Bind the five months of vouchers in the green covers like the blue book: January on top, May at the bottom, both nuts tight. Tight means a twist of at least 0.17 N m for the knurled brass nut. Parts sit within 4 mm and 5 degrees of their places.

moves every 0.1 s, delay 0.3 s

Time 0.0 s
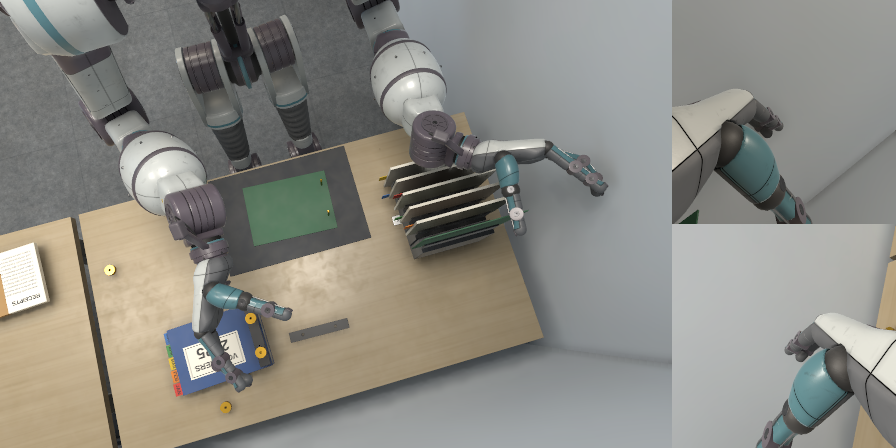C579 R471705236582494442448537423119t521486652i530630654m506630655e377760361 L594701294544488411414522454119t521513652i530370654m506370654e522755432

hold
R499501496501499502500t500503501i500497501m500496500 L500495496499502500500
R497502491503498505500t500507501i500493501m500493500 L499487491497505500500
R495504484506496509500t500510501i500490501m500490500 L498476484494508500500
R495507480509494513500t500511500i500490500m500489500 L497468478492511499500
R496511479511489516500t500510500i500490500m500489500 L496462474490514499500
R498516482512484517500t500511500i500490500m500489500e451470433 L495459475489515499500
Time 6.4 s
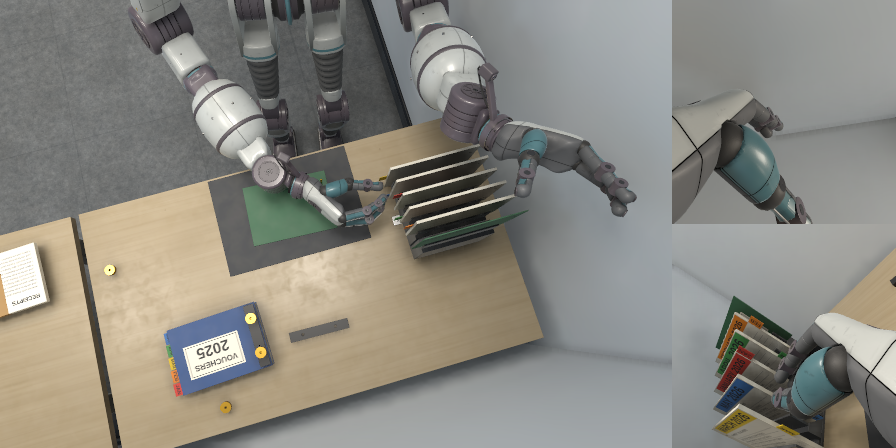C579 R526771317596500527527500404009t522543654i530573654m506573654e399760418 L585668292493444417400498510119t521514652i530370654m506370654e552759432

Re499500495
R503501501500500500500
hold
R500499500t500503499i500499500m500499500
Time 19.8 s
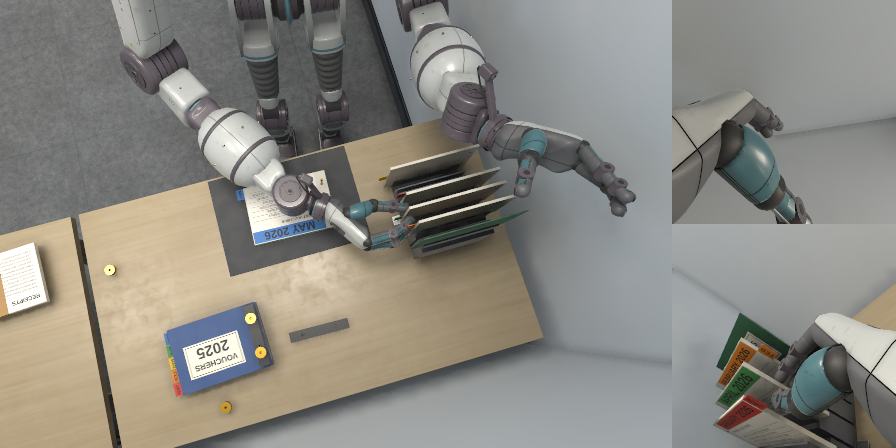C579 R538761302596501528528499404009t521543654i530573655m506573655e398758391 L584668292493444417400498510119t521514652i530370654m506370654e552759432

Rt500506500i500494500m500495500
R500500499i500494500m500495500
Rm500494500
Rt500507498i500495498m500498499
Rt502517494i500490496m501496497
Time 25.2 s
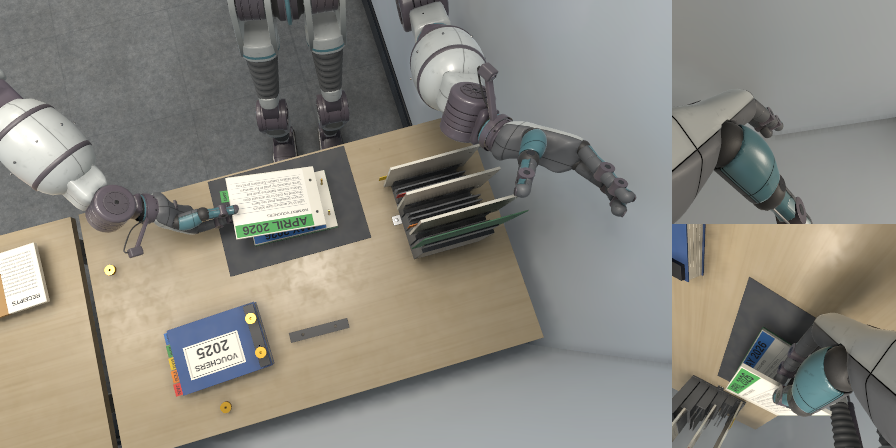C579 R441773306598502520498600497001t521546654i530567655m506568654e321695376 L585668292493444417400498510119t521514652i530370654m506370654e552759432

R513506501502500497500
R511505501502500498500
R508503501502500499500
R504503501
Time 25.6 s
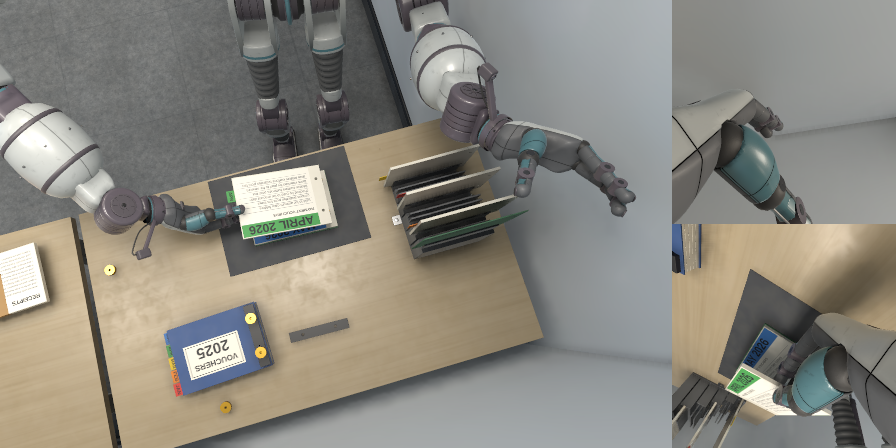C579 R446775306598499521501600500001t521546654i530567655m506568654e324699375 L585668292493444417400498510119t521514652i530370654m506370654e552759432

R502503501
R500504501
R500505500
R500506500
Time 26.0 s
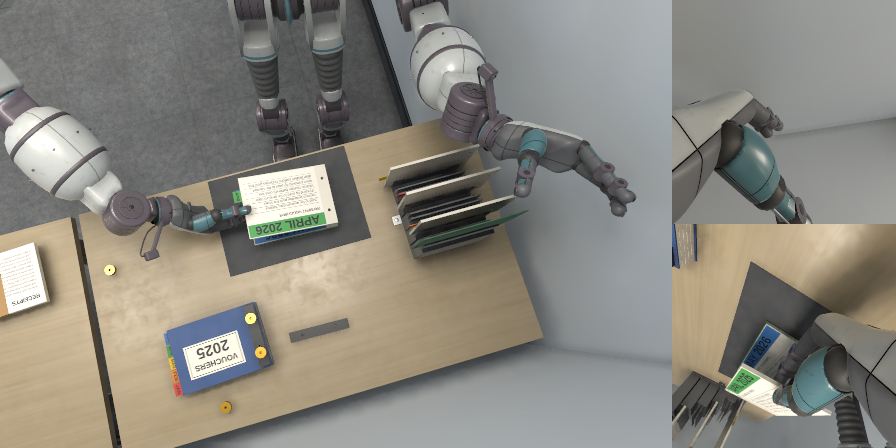C579 R448776307598498521502600501001t521546654i530567655m506568654e325701374 L584668292493444417400498510119t521514652i530370654m506370654e552759432

R500506500
R499507500
R499507500
R500504500
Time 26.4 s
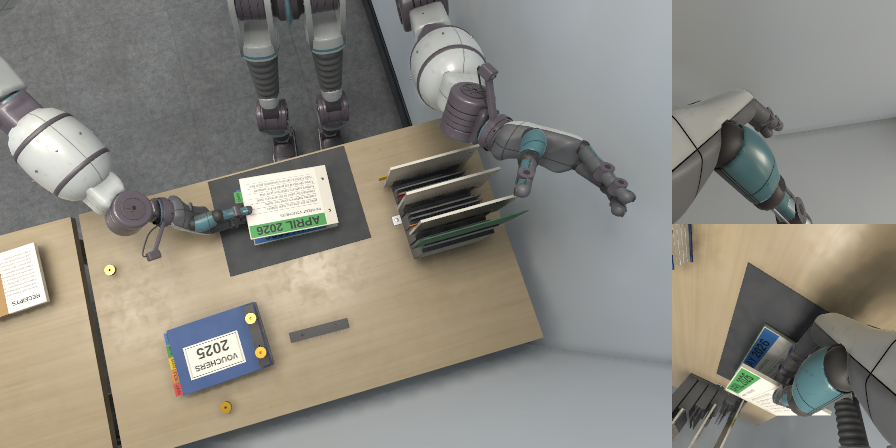C579 R448778307598498521502600501001t521546654i530567655m506568654e326702374 L584668292493444417400498510119t521514652i530370654m506370654e552759432

hold
hold
hold
R500502500499500503500t502515495i500492497m500497499
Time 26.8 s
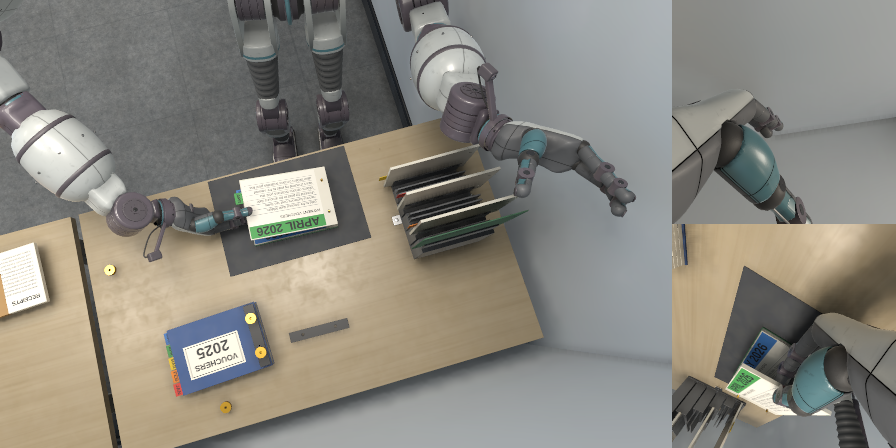C579 R448781307598498521502600501001t521546654i530567655m506568654e326704374 L584668292493444417400498510119t521514652i530370654m506370654e552759432

R501505500498500507500t500501500i500499500m500499500
R501506500497500512500t500499500i500501500m500501500
R502507500497500516500e498487486
R502505500496500518500t500500499i500501499m500501499e499486484
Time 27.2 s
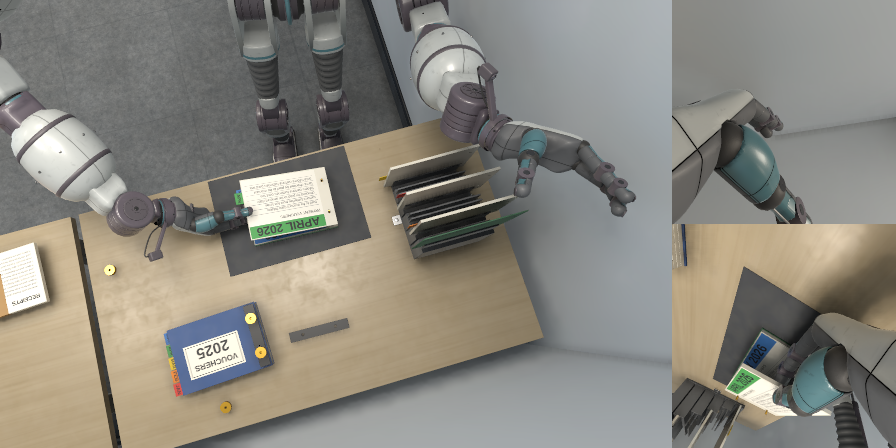C579 R448782307598503521497600500002t521545654i530567655m506568654e326703374 L584668292493444417400498510119t521514652i530370654m506370654e552759432

R502504501495500519500i500501500m500501500
R503503501495500519500t500495500i500505500m500505500
R504503501496500519500t500495500i500507500m500507500
R505501501496500519500t500497500i500507499m500507500
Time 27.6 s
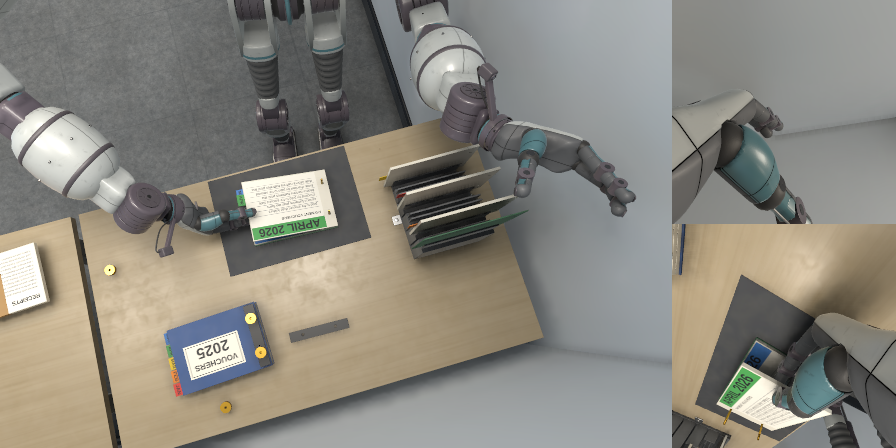C579 R448785307595524520476597496005t521544654i530569654m506570654e326699369 L584668292493444417400498510119t521514652i530370654m506370654e552759432

R504500500495500518500m500505501
R502500499496500515500
R499501500497500512500m500499500
R492500498
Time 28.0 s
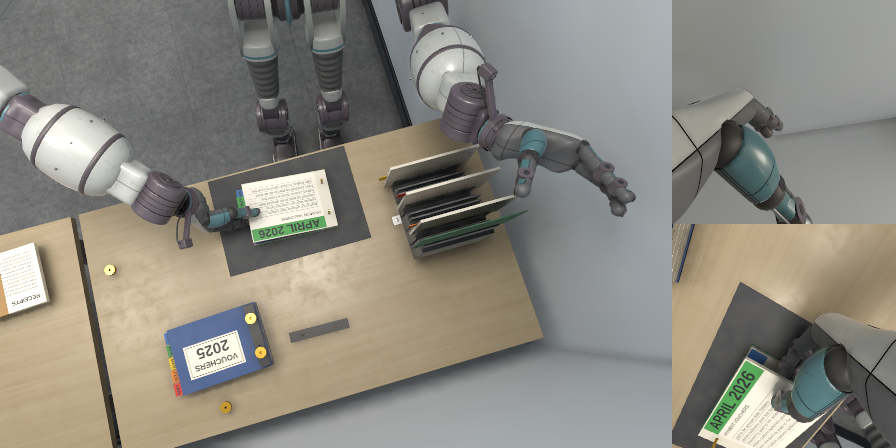C579 R449787307584552517449585489017t521540653i530577654m506578654e329698363 L585668292493444417400498510119t521514652i530370654m506370654e552759432

R485500497i499498501m500498500
R481499496m500498500
R482499496t500502500i500501501m500499500
R485496496499499499500t500503500i501498500m500501500
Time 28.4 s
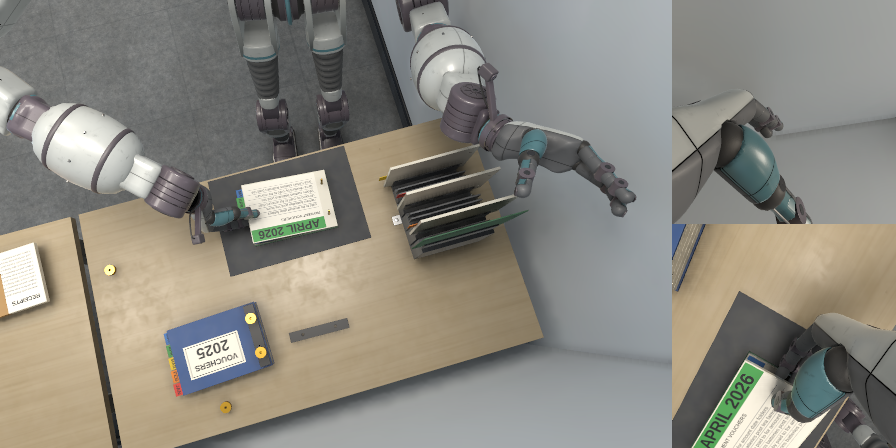C579 R447788306578561515440579487017t521540653i530578654m506578655e330699361 L585668292493444417400498510119t521514652i530370654m506370654e552759432

R489492498498498497500t500501500m500499500
R498484500495497493500t501506498i500493498m500497499
R504478502492496489500t500501500i500498500m500498500e486484511
R510473503490495486500t500501500i500499500e485483512
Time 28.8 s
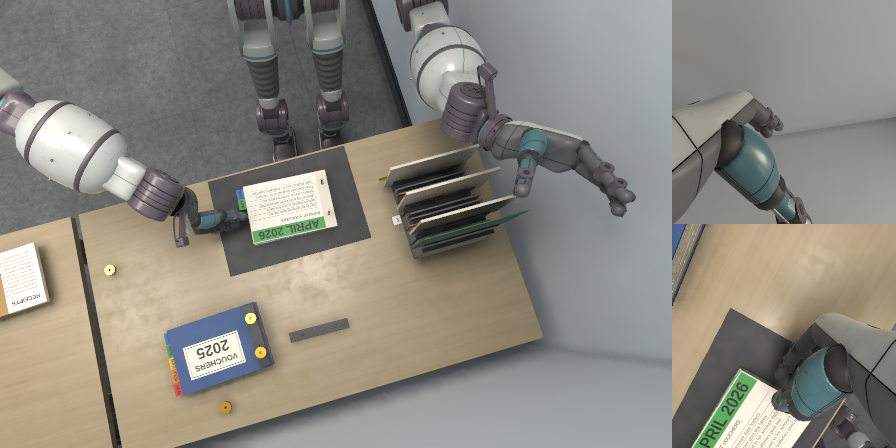C579 R440786305579560516442580485014t521542653i530576655m506577655e325694364 L584668292493444417400498510119t521514652i530370654m506370654e552759433

R511470504490495485500t500506498i500497499m500498499
R512468504490495484500t500499500i500499500m500498500
R512468503489494484500
R511469503489494484500
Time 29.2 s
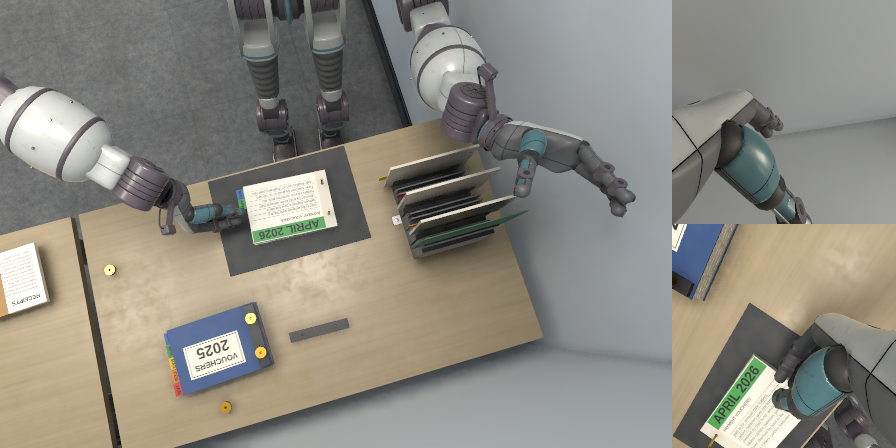C579 R443775306587547514458586471008t522545653i530573654m506575654e320687369 L584668292493444417400498510119t521514652i530370654m506370654e552759432

R512469503489494484500
R513471504489494484500
R515473504489494484500
R517475504488495485500
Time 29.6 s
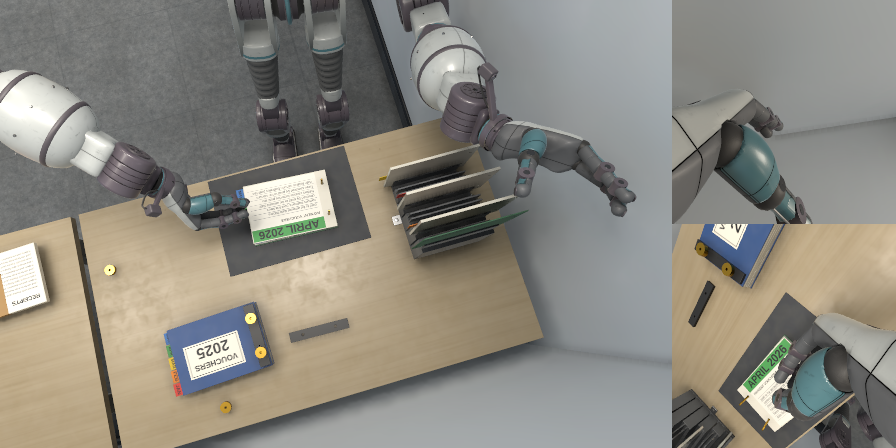C579 R448763307593532516477587457009t522544653i530573655m506573655e316683373 L585668292493444417400498510119t521514652i530370654m506370654e552759432

R520478505488495485500
R524481506487495486500
R527486506486495486500
R530491507485496487500
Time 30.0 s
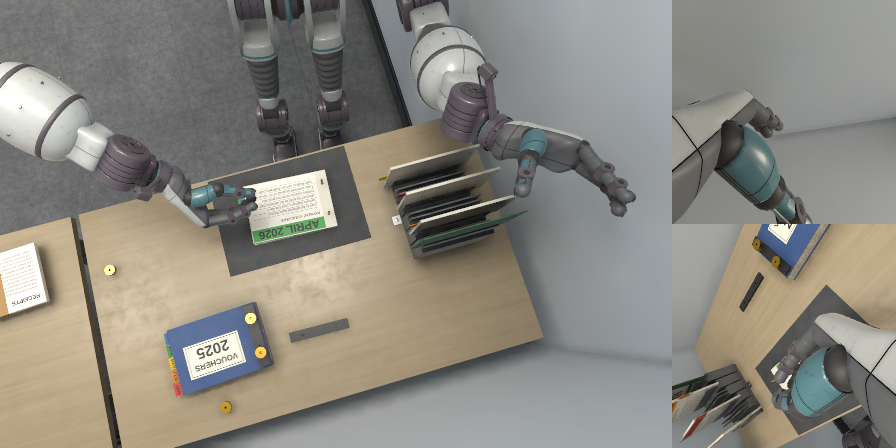C579 R455751309597516520499581441009t522544653i530573655m506573655e314681376 L584668292493444417400498510119t521514652i530370654m506370654e552759432

R534497508485496488500
R540504509483497490500
R544511511482498491500
R547518512482499493500
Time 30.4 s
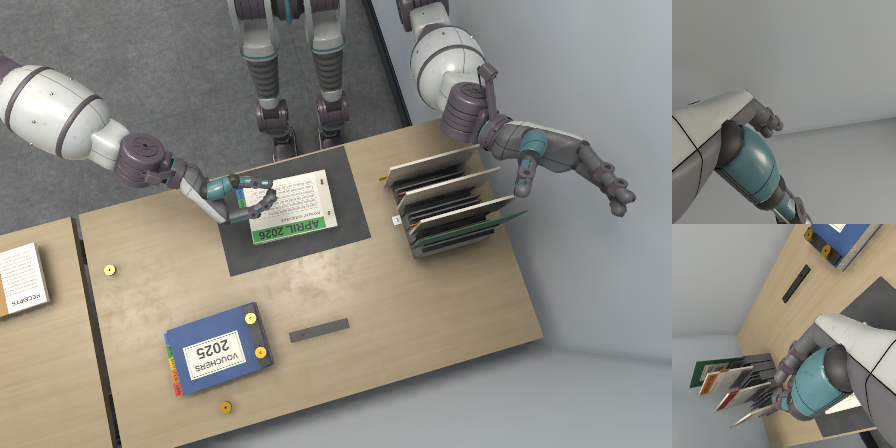C579 R468745312597502526519563425009t522544653i530573655m506573655e319695378 L584668292493444417400498510119t521514652i530370654m506370654e552759432

R548523512483500494500
R548526511483501495500
R547527512484502495500e557562539
R546526512484501496500e561555541
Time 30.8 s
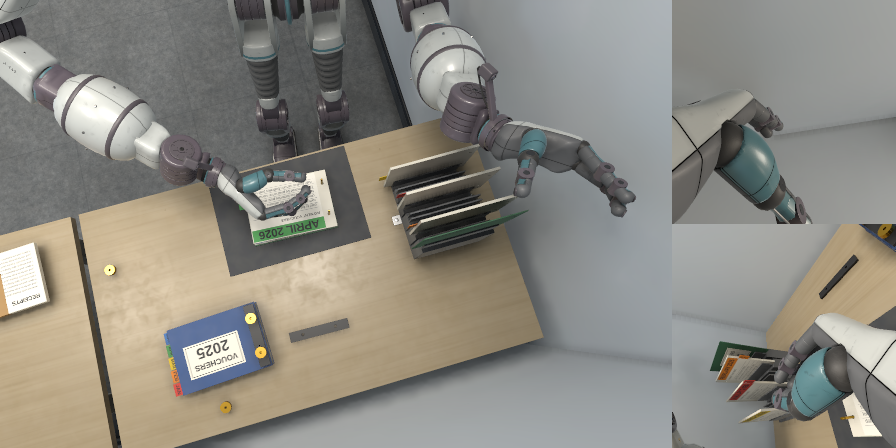C579 R484751316596499529526543414009t522544653i530573655m506573655e330714384 L584668292493444417400498510119t521514652i530370654m506370654e552759432

R545525512484501496500e567551545
R543524511484501497500
R539523511486501497500
R530516507489501498500
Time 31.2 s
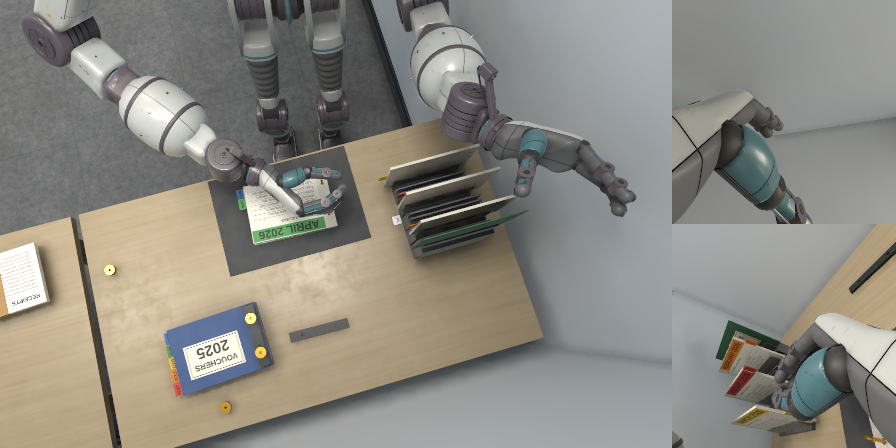C579 R506763321596499528528517406009t522544653i530573655m506573655e361745404 L584668292493444418400498510119t521514652i530370654m506370654e552759432

R520512505493501498500
R510507502496500499500
hold
hold
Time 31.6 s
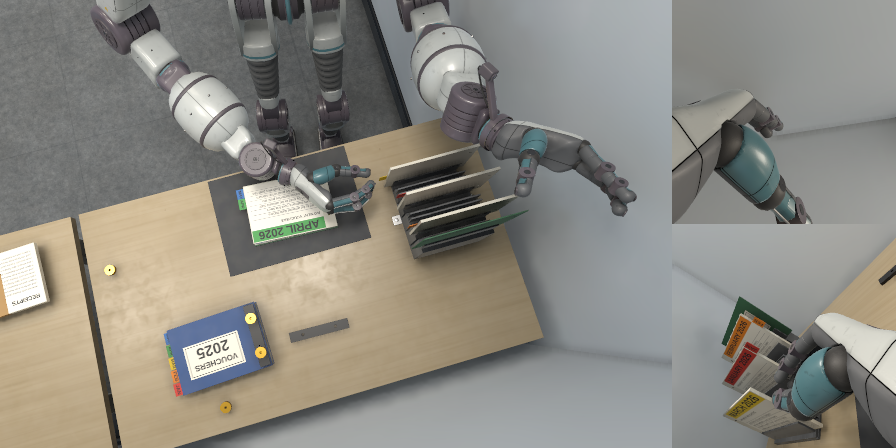C579 R519770324596500528528501404009t522544653i530573655m506573655e384756417 L585668292493444417400498510119t521514652i530370654m506370654e552759432

hold
R508500503500501501500
R517501506
R520501507
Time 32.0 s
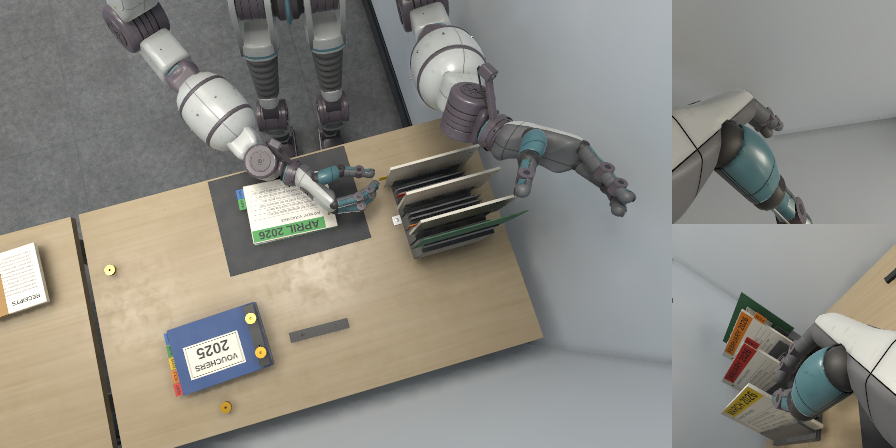C579 R520771325596500528528499404009t522544653i530573655m506573655e385757418 L584668292493444417400498510119t521514652i530370654m506370654e552759432

R517501505
R515500504
R513500504
R507500503
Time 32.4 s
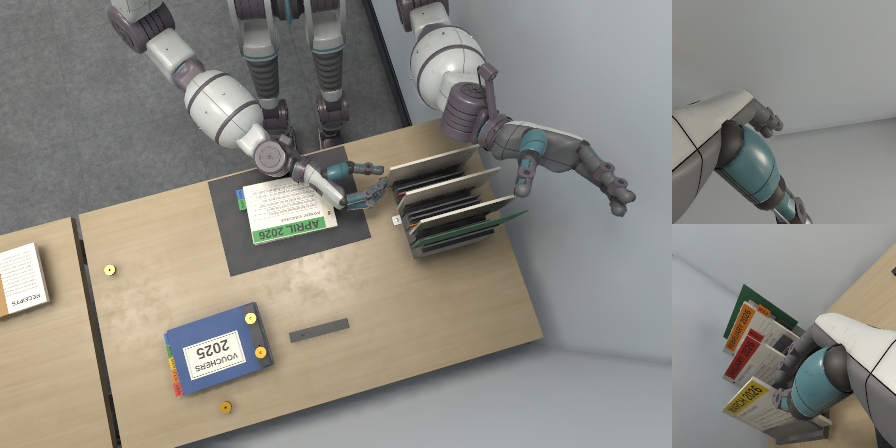C579 R526772327596501527527500404009t522544653i530573655m506573655e388758418 L585668292493444417400498510119t521514652i530370654m506370654e552759432

R502500501
hold
Ri500498500m500498500
Rt500504500i500495500m500495500
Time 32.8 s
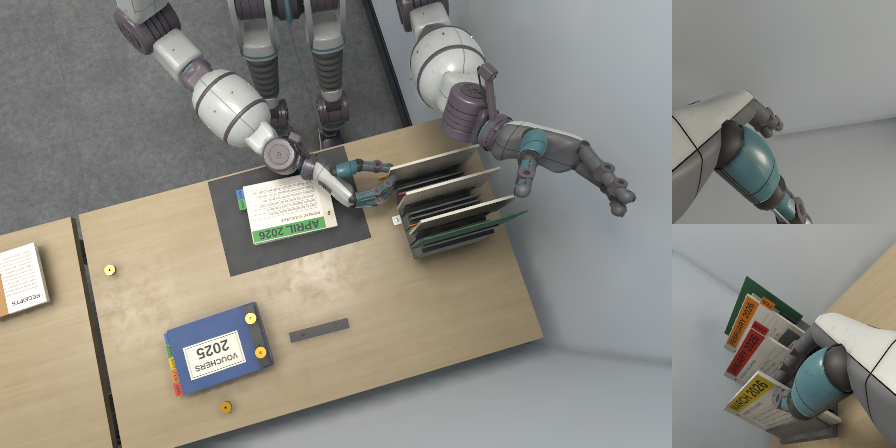C579 R530772328596501527527500404009t522544653i530573655m506573655e391758417 L585668292493444417400498510119t521514652i530370654m506370654e552759432

Ri500495500m500495500
Ri500494500m500495500
Rt500501500i500498500m500499500
Rt501510497i499493497m500497498
Rt502520493i499488495m500495497
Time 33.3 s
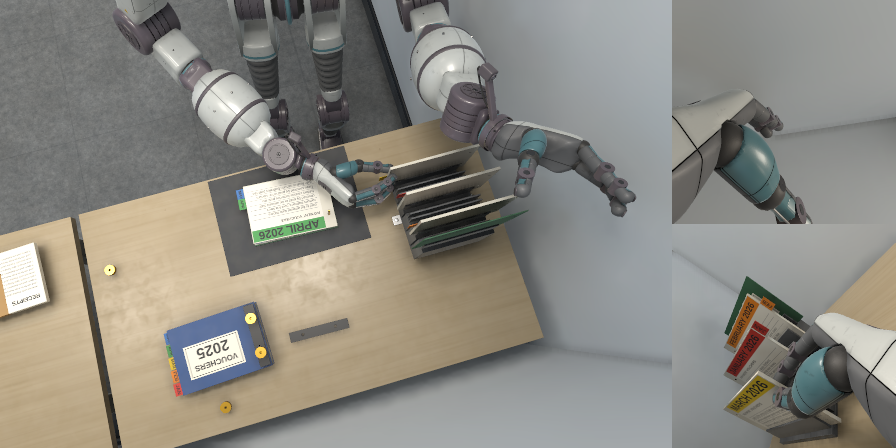C579 R530772328596501527527500404004t522545653i530569655m506569655e391758417 L585668292493444417400498510119t521514652i530370654m506370654e552759432

Rt503526490i499484493m500492496
hold
Rt503525490i499483493m501491496
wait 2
R491500497e490497494
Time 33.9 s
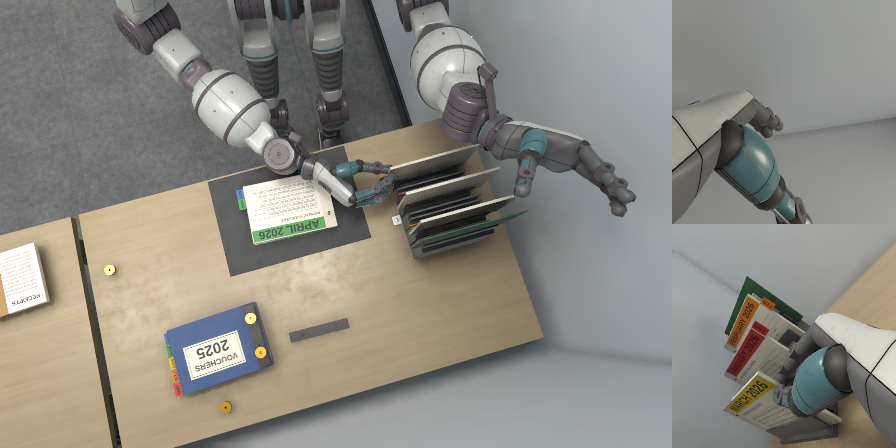C579 R530772328596501527527500404000t522547653i529567655m505568654e391758417 L585668292493444417400498510119t521514652i530370654m506370654e552759432

R482499494501500501500e483495494
R475495492e479493496
R472491493e478493498
R467483490e472490495
R463478490500499500500e466487493
